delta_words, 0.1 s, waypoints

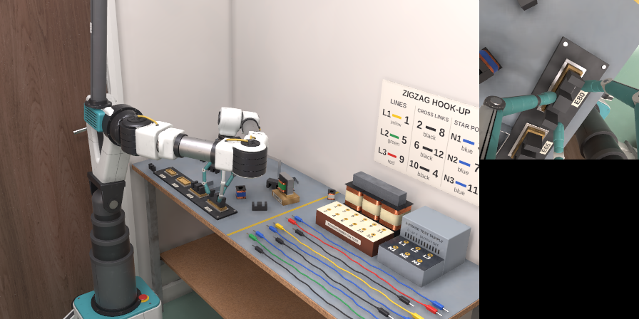R -76 983 1836, -14 99 -6, -80 -15 -58, 47, tips 0 -10 200, 35 19 200, -35 19 200. Base. Camera 1837, 0 42 91, 100 0 0

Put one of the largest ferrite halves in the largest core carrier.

R right 2 tipaway 1 tipright 2 close 15t500504498i500497500m500498500
